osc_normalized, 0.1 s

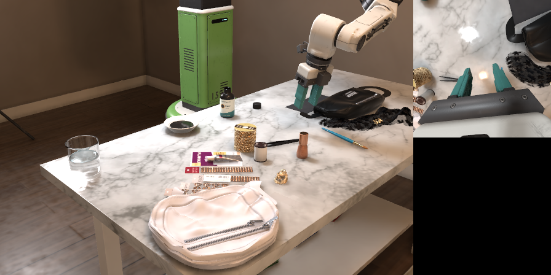R 600 -239 754, -23 3 -97, 19 98 -1, 47. Camera 1327 -1315 1209, -67 62 -41, 68 73 -1

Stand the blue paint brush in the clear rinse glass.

[0.126, 0.057, -0.039, -0.015, -0.096, -0.018, -0.01]
